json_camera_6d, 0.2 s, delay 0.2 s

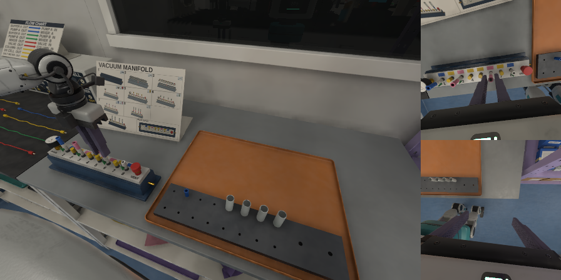R 389 106 75, 0 74 67, 89 30 -34, 128. L -339 34 554, 0 74 67, 95 22 -24, 22. Base. Head 27 42. Camera 534, 0 -74 -67
{"right": {"position": [0.389, 0.106, 0.075], "rotation": [0.453, -0.597, 0.662, 0.891, 0.304, -0.337], "gripper": 0.128}, "left": {"position": [-0.339, 0.034, 0.554], "rotation": [0.323, -0.634, 0.703, 0.947, 0.216, -0.240], "gripper": 0.022}, "base": [0.000, 0.000, 0.000], "head": [0.470, 0.733]}

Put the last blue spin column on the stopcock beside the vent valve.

{"right": {"position": [0.389, 0.106, 0.075], "rotation": [0.454, -0.597, 0.662, 0.891, 0.304, -0.337], "gripper": 0.128}, "left": {"position": [-0.304, 0.006, 0.514], "rotation": [0.323, -0.636, 0.701, 0.947, 0.215, -0.240], "gripper": 0.026}, "base": [0.000, 0.000, 0.000], "head": [0.472, 0.733]}
